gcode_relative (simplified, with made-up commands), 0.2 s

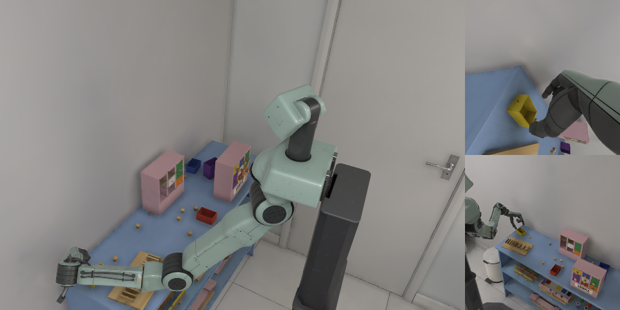R 700 114 83, -20 -61 -77, 95 -31 0, 45, tips 20 12 149, 20 100 150, 8 52 90, -14 48 80. Base. Camera -113 918 1375, 27 -77 -57, -92 -38 8

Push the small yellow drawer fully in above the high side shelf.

G91 G1 X-0.1 Y0.3 Z-6.0 A0.0 B0.0 C0.0 S45.1
